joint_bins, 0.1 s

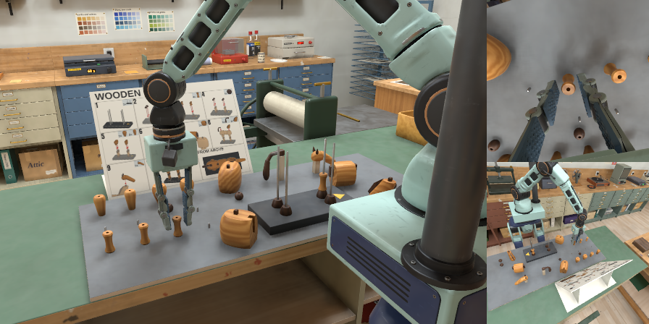R joints -25 43 20 101 -21 40 56, 417 323 55, -1 0 -100, 0 100 0, 33. Torso joints 429. Base. Camera -340 495 479, 85 -37 -37, -41 -91 -2

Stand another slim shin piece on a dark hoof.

128 128 128 128 128 128 128 23 128 128 128 128
